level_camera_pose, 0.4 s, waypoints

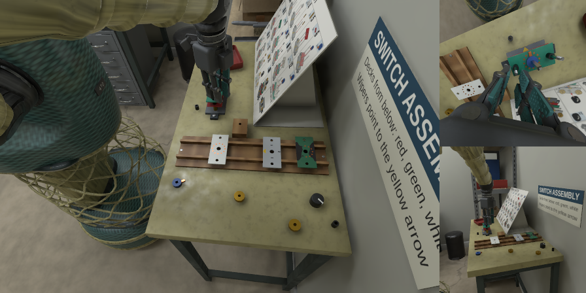R -42 431 510, 0 100 0, 68 0 73, 20. Camera 521, -7 80 60, 100 8 0
R490608378500600500568500573020

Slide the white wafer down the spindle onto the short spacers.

R489600367500600500554500584099
